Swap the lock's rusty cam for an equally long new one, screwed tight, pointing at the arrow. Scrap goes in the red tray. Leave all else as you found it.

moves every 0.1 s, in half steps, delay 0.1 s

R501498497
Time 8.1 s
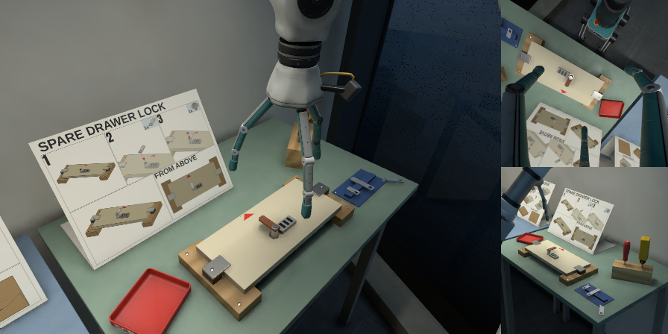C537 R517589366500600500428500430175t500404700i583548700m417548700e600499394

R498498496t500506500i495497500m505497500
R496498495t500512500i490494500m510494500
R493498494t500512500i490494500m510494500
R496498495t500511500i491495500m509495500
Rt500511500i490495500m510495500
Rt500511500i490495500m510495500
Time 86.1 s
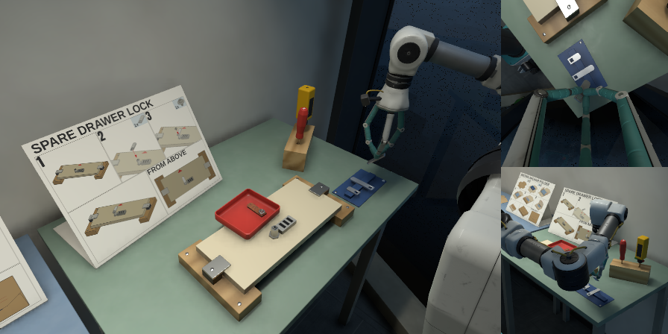C537 R590627442501600500531499595004t500489699i502502697m492509699e674572422

R362488432499522503500
R366490424499524503500i499499499
R371492417499524503500
R373492412501524502500e371436540
R379494405501522502500e369432530
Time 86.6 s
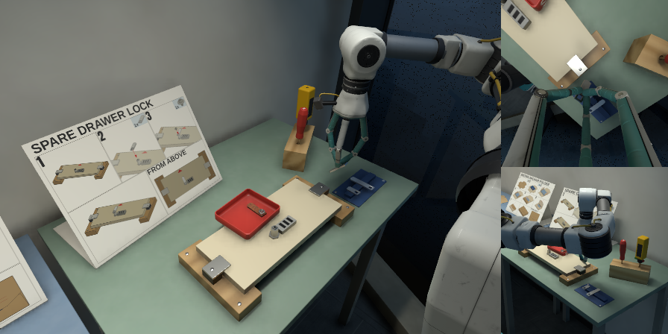C537 R560625427501600500547499588003t500489699i501501696m493509699e647559438

R384494401501522502500e361434518
R387496395498522501500
R391496393498522501500
R399496396499522503500
R409498403499520503500e377472485
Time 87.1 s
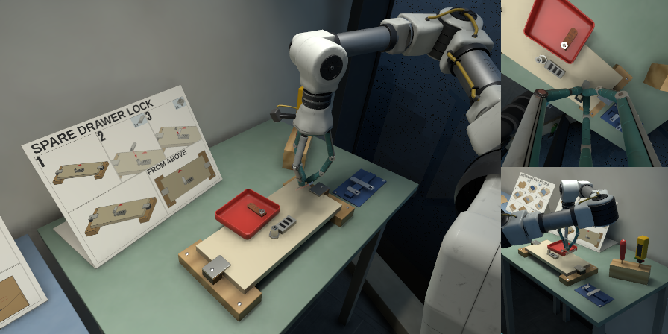C537 R534624406501600500562499579003t500489699i501501696m493509699e613545443

R424502418499516503500
R438506435499512503500
R457518453498510501500
R471530469
R486536482
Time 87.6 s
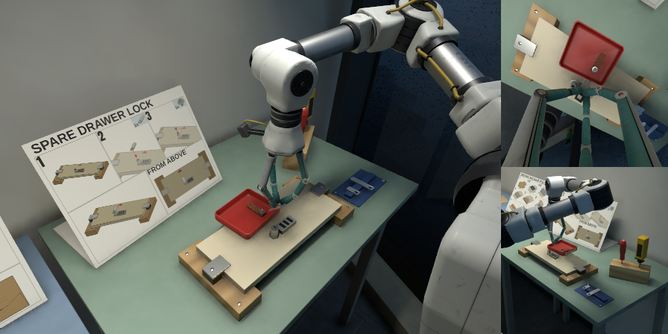C537 R517626388500600500571500571003t500489699i501501696m493509699e589541439

R494534492501500502500
R499522498
R501510497
hold
hold
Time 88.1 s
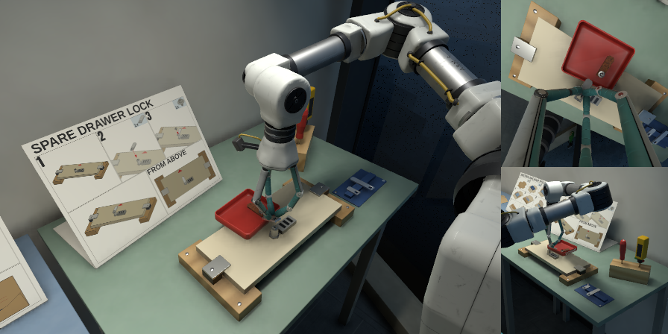C537 R515632387500600500571500570003t500489699i501501696m493509698e585544439

hold
R498498496500498500500
R498498495500494500500
R497500493500488500500
R497500493500486500500
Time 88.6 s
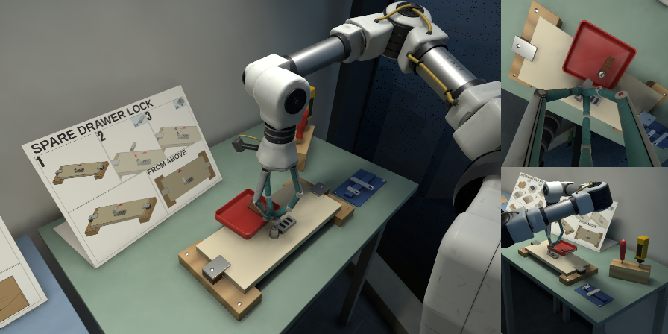C537 R515632386500600500570500572003t500489699i501501696m493509698e585544439

R495502494500486500500
R495502494500488500500t500505499i498499500m505496499
R498502495t500499501i504503503m498500502
R498502496502494499500t500502501i501501503m501499502
R500504496t500503501i500500502m502498501
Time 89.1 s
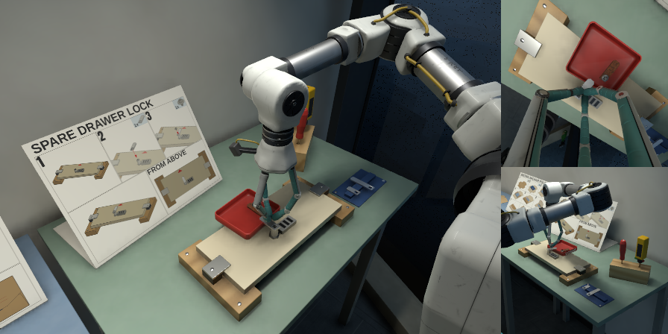C537 R514633386500600500563500577002t500491699i504503698m492505699e584545439

Ri497498501m504497500
R500502496t500505500m505497500
Rt500505498i493496497m507496497
Rt500506498i492495497m508496497
Rt500506498
Rt500501499i497498498m503498498
Rt500492500i507504499m494504499
Rt500485499i514508499m487508499
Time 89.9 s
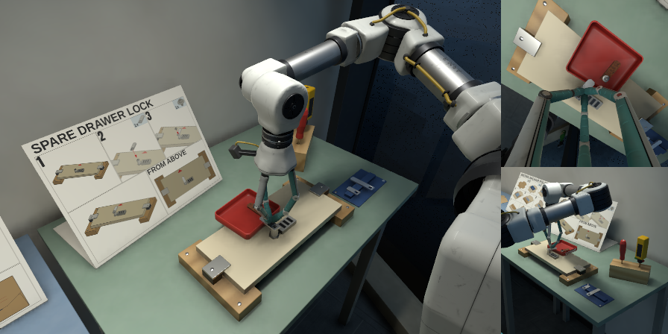C537 R514634385500600500562500578000t500494700i504503700m495503700e583545439

Rt500485500i514508500m487508500
hold
hold
hold
hold
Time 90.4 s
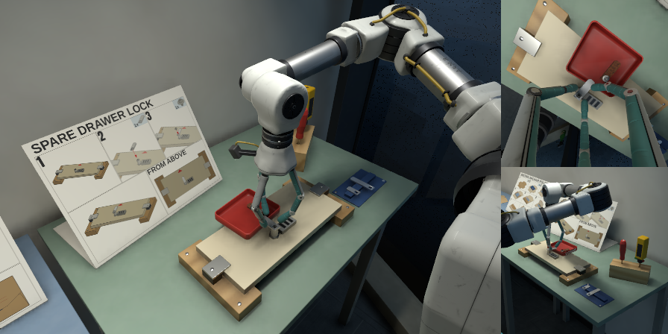C537 R514634385500600500562500578032t500478699i519511700m481511700e583545439

hold
R501490497500506500500
R501486497500510500500
R504490498500516500500
R508500499500518500500
R509508500500514500500
R508512499500510500500
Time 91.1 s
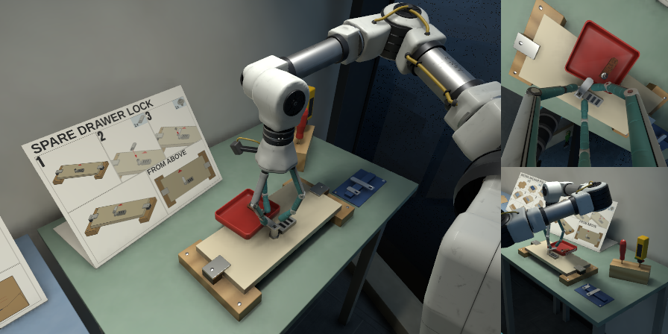C537 R515633385500600500569500573032t500478699i519511700m481511700e584544439

R505512498
R501512497
R499508498
R498506496
R498502495
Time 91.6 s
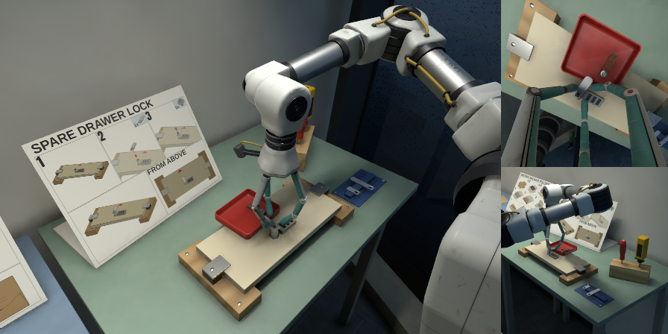C537 R516636386500600500572500570032t500478699i519511700m481511700e584546439

R495500494
hold
hold
R501494497
R501490497
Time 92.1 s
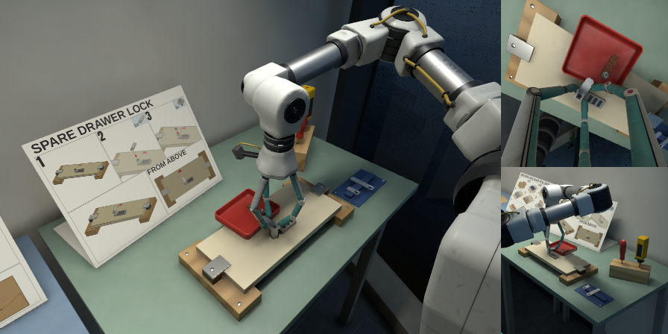C537 R515636385500600500572500570032t500478699i519511700m481511700e583546439

R501484497
R501484497
hold
hold
hold
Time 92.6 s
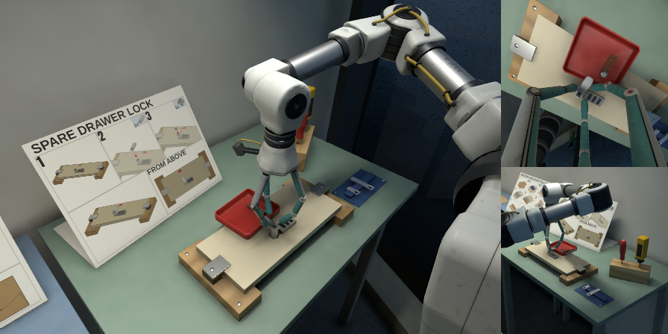C537 R516634385500600500572500570032t500478699i519511700m481511700e584545439

R498490496
R501486497
R502492499
R504504500
R502510499
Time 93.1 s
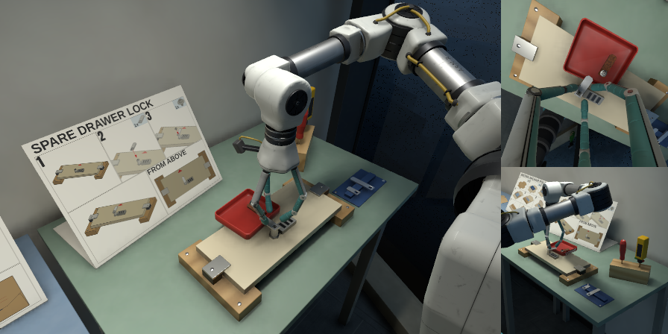C537 R516633385500600500572500570032t500478699i519511700m481511700e584544439

R502512499
R499510498
R501510497
R498508496
R498506495
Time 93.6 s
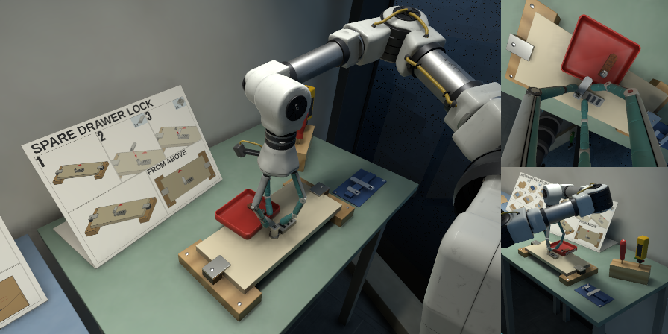C537 R516636386500600500572500570032t500478699i519511700m481511700e584546439

R495502494
hold
R498498495
hold
R501494497
R501488497
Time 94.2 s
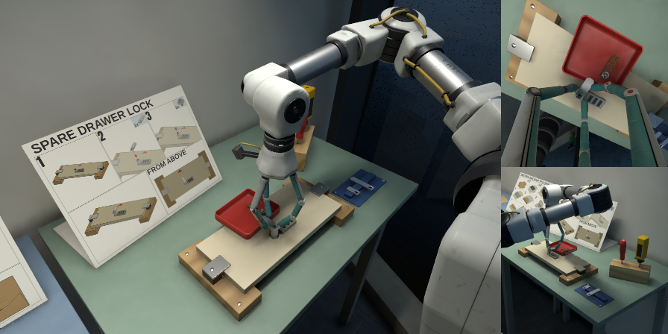C537 R515636385500600500572500570032t500478699i519511700m481511700e583546439

R501484497
R501484497
R499488498
hold
hold
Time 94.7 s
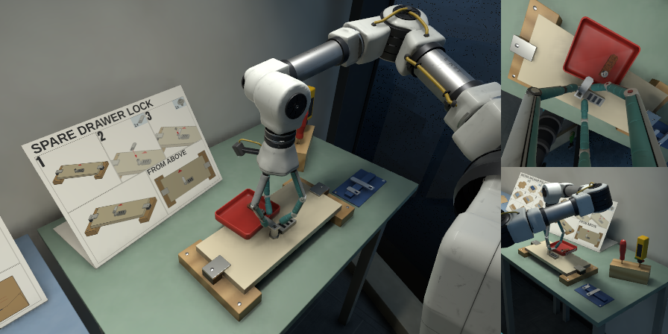C537 R515634385500600500572500570032t500478699i519511700m481511700e584545439

hold
R501492497e504494500
R501486497e508490499
R504492498
R504504498
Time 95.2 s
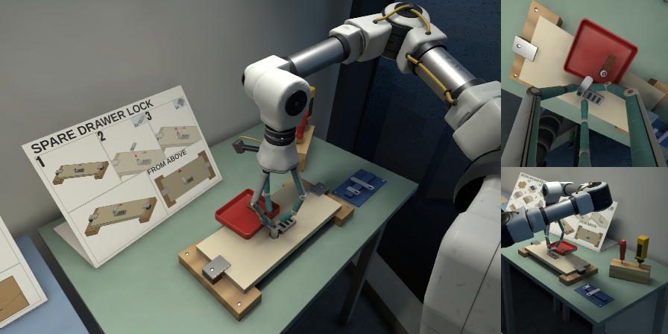C537 R515632385500600500572500570032t500478699i519511700m481511700e584544439

R503512501
R502514499
R501512497
R501512497
R498508496
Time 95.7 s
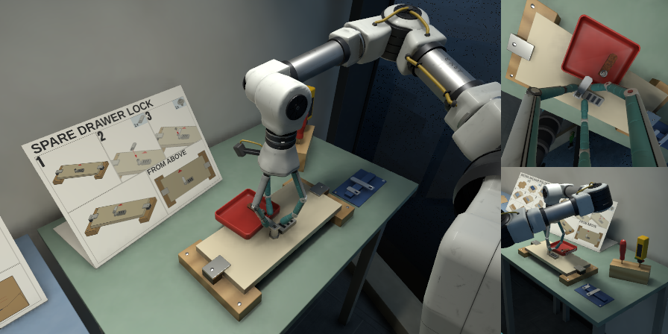C537 R516635386500600500572500570032t500478699i519511700m481511700e584545439

R498506495
hold
R495500494
hold
R498496496
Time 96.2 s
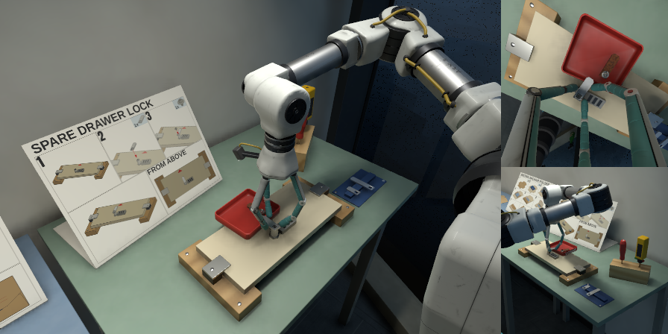C537 R516637385500600500572500570032t500478699i519511700m481511700e584546439

R501492497
R502488499
R501486497
R501484497
hold
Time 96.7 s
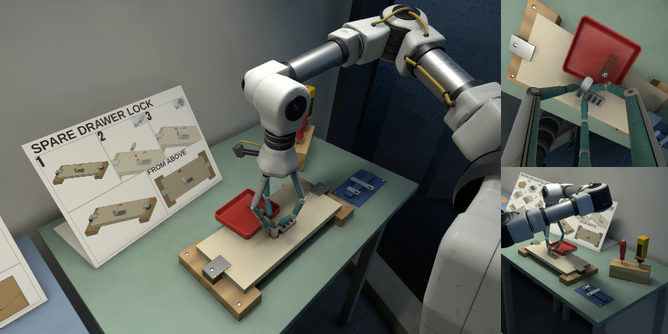C537 R516635385500600500572500570032t500478699i519511700m481511700e584545439

hold
hold
hold
R498486496
R499474498500504500500t500503500i497498500m502498500
R498462501500518500500t500502499i497498499m503498499
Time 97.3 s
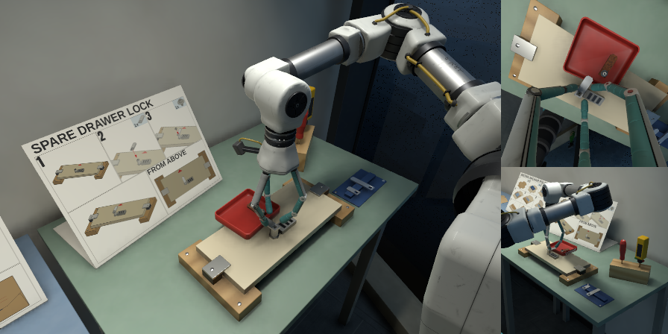C537 R516633385500600500572500570031t500478699i519511700m481511700e584545439

R498460505500532500500t500506498i492495497m508495497
R490474522500544500500t500503500i498499500m503499500
R481496541500550500500t500503500i496498500m503498500e516492502
R476516559502554499500t500498502i502501502m498501502e514506507
R475526562502554499500t500501500i498499500m502499500e510510507
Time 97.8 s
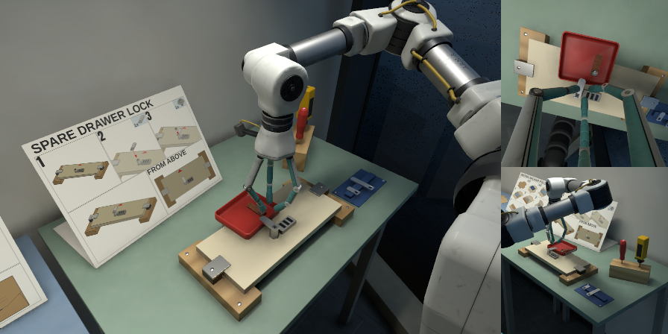C537 R513628390500600500588500547019t500483699i513508699m486508699e586542438

R483530545502540499500t500500501i502501501m499501501
R490530526500524500500
R495520509501510502500i502501500
hold
hold
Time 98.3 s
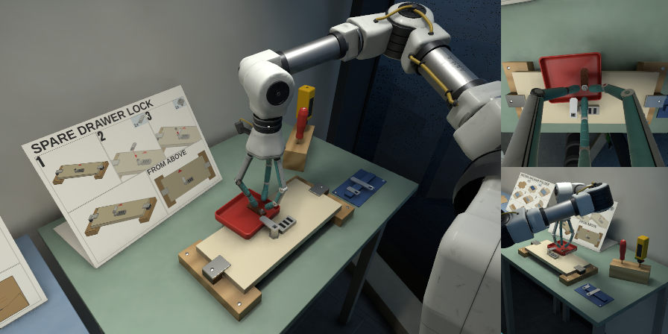C537 R510634399500600500597500525021t500483700i515508700m486508700e587544439

Rm499500500
hold
R501500497t500504500i498499500m503498500
R501506497t500503499i498499499m503498499
R501514497t500507497i492495497m509495497
R501518497t500501500i497499500m502499500
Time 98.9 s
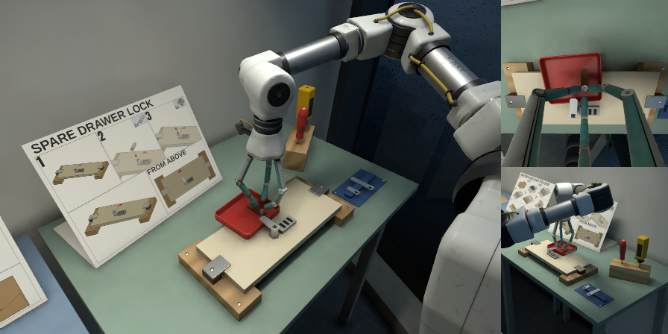C537 R510635399500600500597500525017t500486700i514508699m487507700e587544440

R501516497t500503499i497498499m504498499
R501514497t500498502i503501502m497502502
R501512497i501500501
R499512498
R498510496
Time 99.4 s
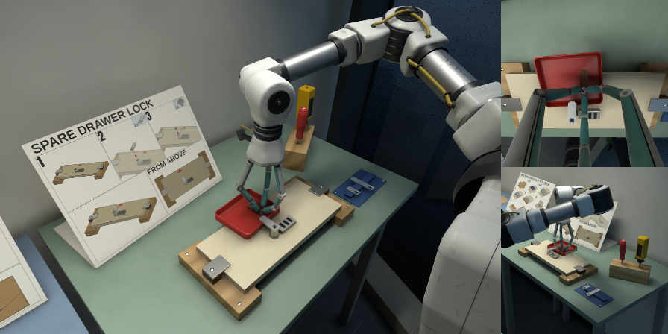C537 R511639399500600500597500525012t500487700i511506699m490506699e587546440

hold
hold
hold
Rt500506500m505497500
hold
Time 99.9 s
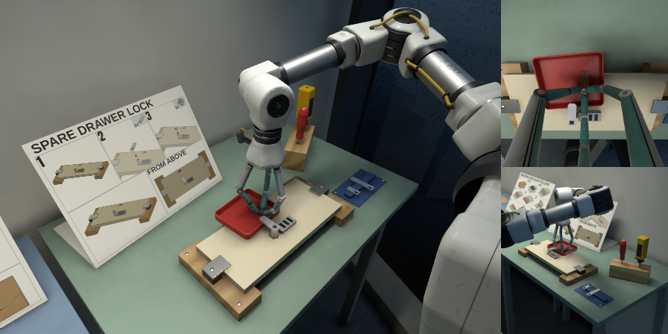C537 R510640398500600500597500525013t500487700i511506699m489507700e586547440

Rt500502499i499500500m502499499
Rt500504497i492496497m506496496
Rt500506497i489494496m509495496
hold
Ri495497498
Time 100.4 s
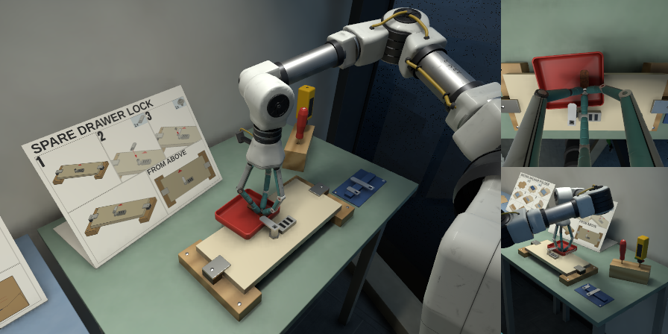C537 R510640398500600500597500525004t500491698i508504698m493504698e586547440

hold
hold
Rt500503499i496498499m504498498
Rt500498500i500501500m499501500
Rt500492501i505503501m494504501
Rt500491501i507504501m492505501
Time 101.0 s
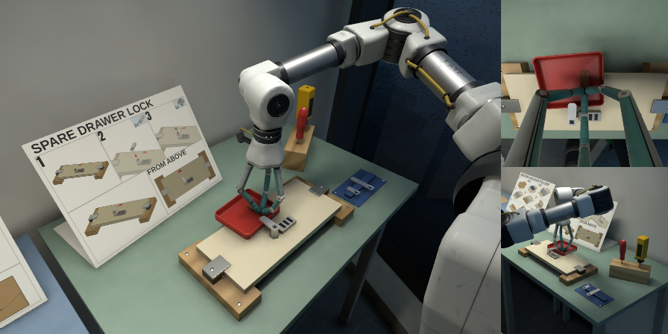C537 R510640398500600500597500525004t500492698i508504698m493504698e586547440

Rt500492501i508505502m491505502
Rt500497500i505503501
R501494497i502501501
R501486497
R499478498i499499500
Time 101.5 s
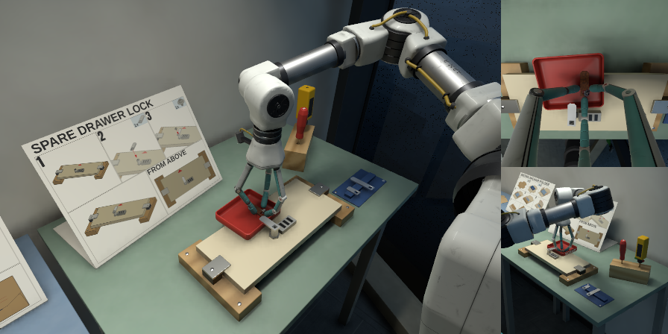C537 R510640399500600500597500525023t500482699i516509700m485509700e586547440

R498474496
R498474496m501500500
R498478496
R499482498
hold
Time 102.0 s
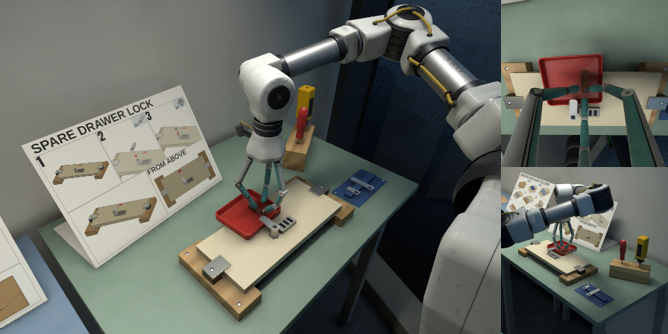C537 R510635398500600500597500525022t500482699i515509700m485509700e587545440

hold
hold
R499500503500482500500t500497501i503502500m497501500
R497502508500462500500t500495501i504503500m495502500
R493504514500442500500t500496500m496502500e502516505
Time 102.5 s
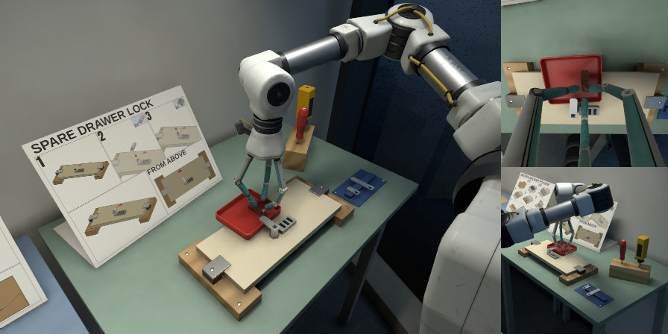C537 R510634399500600500596500527023t500482699i515509700m485509700e587545440

R492504517500434500500i502501500e504512505
R494506516502440499500e502512504
R496508511502454499500
R498512505500472500500
R498514501500486500500
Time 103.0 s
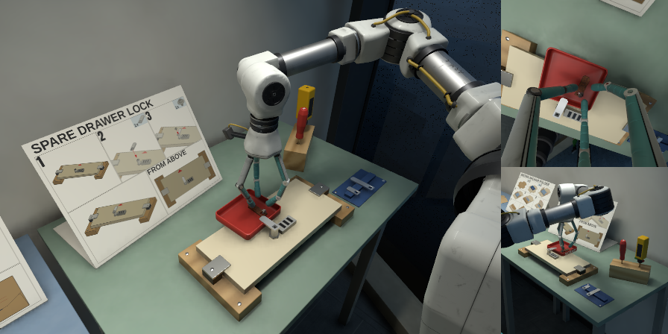C537 R509636402500600500576500565031t500478699i519511700m481511700e587547441

R500514500
R499514498
R500516496
R500514496t500502500i497498500m503498500
R501510497t500504500i495497500m505497500
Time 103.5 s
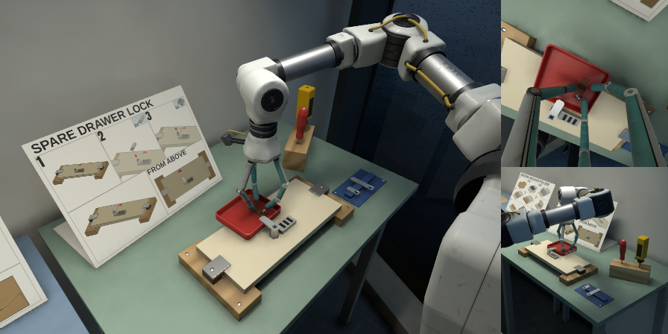C537 R509640403500600500572500570031t500478699i519511700m481511700e587550441

Rt500504500
Rt500504500i495497500m505497500
Rt500499500i495497500m505497500
Ri495497500m505497500
Ri495497500m505497500
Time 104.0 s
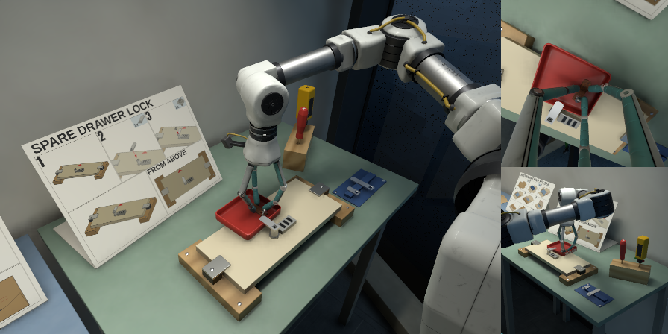C537 R509641403500600500572500570019t500482699i513508700m487507700e587550441

Ri495497499m505497499
R498498496i495497499m505497499
Ri495496499m505497499
Ri496497500m504497500
Ri496497500m504497500
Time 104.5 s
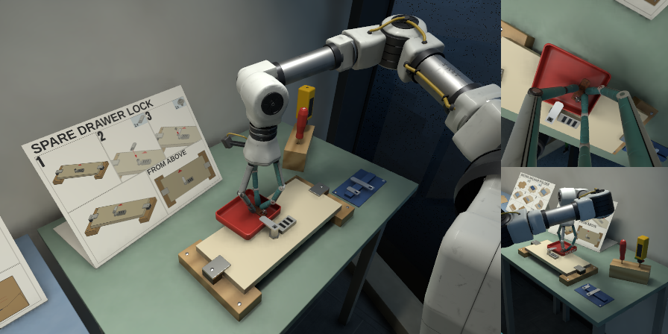C537 R509641403500600500572500570011t500480699i506504699m494504699e587550441

Rt500504499i496497498m504497498
Rt500508498i491494496m509495496
Rt500508498
Rm509495496
hold
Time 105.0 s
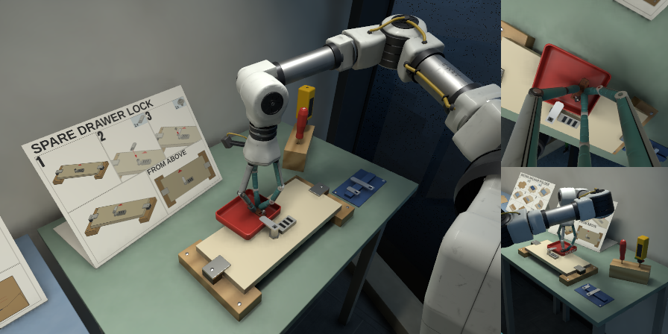C537 R509641403500600500572500570006t500482699i505503699m495503699e587550441

hold
R501496497
R501494497
R499490498
R499488498
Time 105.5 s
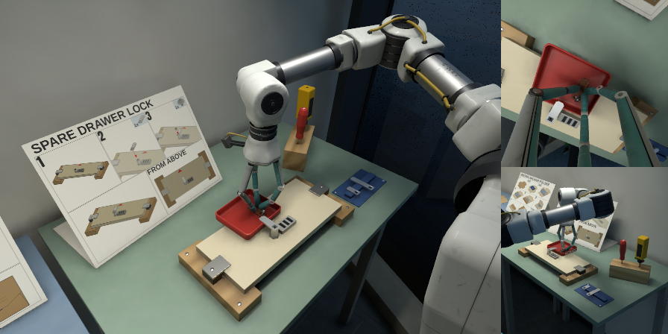C537 R509641403500600500572500570006t500482699i505503699m496502699e587550441

R499488498
R501490497
R501496497
R500500496
R500504496
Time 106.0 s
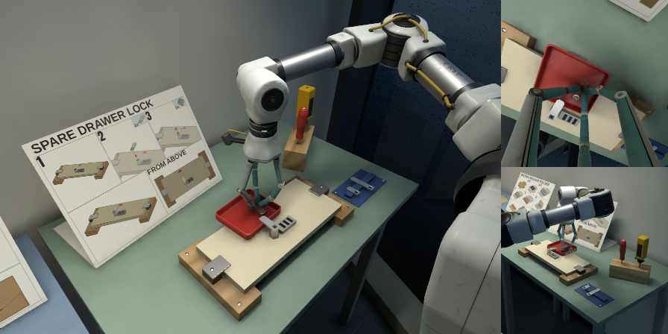C537 R509639403500600500572500570006t500482699i505502699m496502699e587550441

R498506496
R499506498
R499504498
R501502497t500503499i497499498m503499498
Rt500499500i507504499m493504499
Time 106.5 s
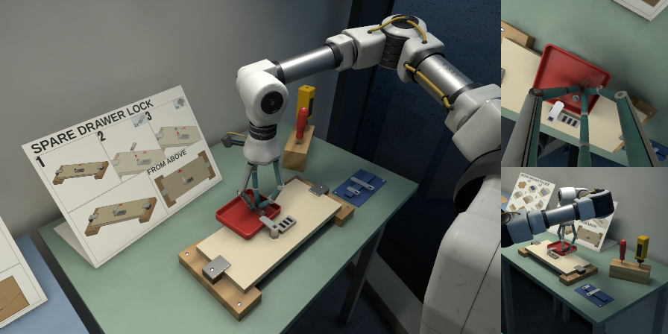C537 R509641403500600500572500570006t500482699i505502699m496502699e587550441

Rt500496501i514508500m486508500
Rt500495501i514508501m486508501
Rt500495501
hold
Rt500499500
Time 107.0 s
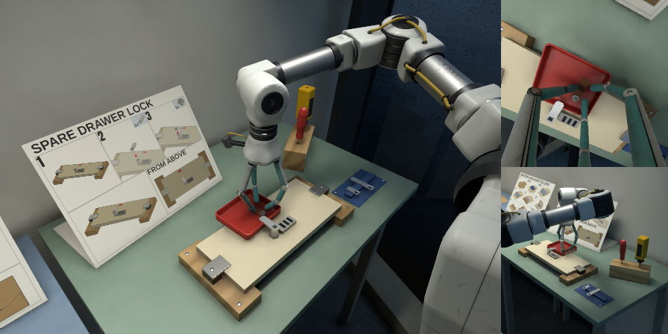C537 R509641403500600500572500570030t500478699i518511700m482510699e587551441

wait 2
R499488498
R499478498500504500500
R499468498500516500500
R500466496500532500500t500503500i497499500m502499500
R503466492500546500500t500505500i496498500m504498500e506476495
